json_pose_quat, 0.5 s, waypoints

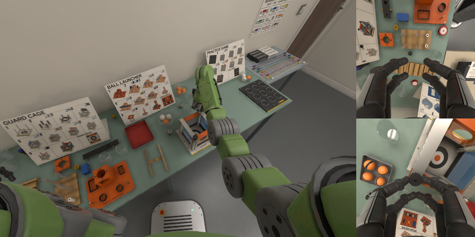R 651 -168 171, -1 -1 -100, -80 60 0, 20, tips 19 -18 146, 18 18 146, -18 6 143, -18 -5 143. L 232 617 284, 0 -1 -100, -89 -46 0, 30, tips 18 23 146, 18 -23 147, -18 -23 147, -18 23 146. Base. Camera 106 -3 834, 58 -4 -81, -6 -100 0
{"right": {"position": [0.651, -0.168, 0.171], "rotation": [0.006, 0.447, -0.895, 0.001], "gripper": 0.020, "thumb": [0.019, -0.018, 0.146], "index": [0.018, 0.018, 0.146], "middle": [-0.018, 0.006, 0.143], "ring": [-0.018, -0.005, 0.143]}, "left": {"position": [0.232, 0.617, 0.284], "rotation": [0.002, 0.854, -0.520, 0.002], "gripper": 0.030, "thumb": [0.018, 0.023, 0.146], "index": [0.018, -0.023, 0.147], "middle": [-0.018, -0.023, 0.147], "ring": [-0.018, 0.023, 0.146]}, "base": [0.000, 0.000, 0.000]}

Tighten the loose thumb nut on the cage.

{"right": {"position": [0.659, -0.185, 0.171], "rotation": [0.003, -0.088, -0.996, 0.002], "gripper": 0.006, "thumb": [0.019, -0.006, 0.141], "index": [0.019, 0.001, 0.140], "middle": [-0.018, -0.004, 0.139], "ring": [-0.018, 0.004, 0.139]}, "left": {"position": [0.232, 0.618, 0.284], "rotation": [0.003, 0.855, -0.519, 0.000], "gripper": 0.031, "thumb": [0.018, 0.022, 0.146]}}
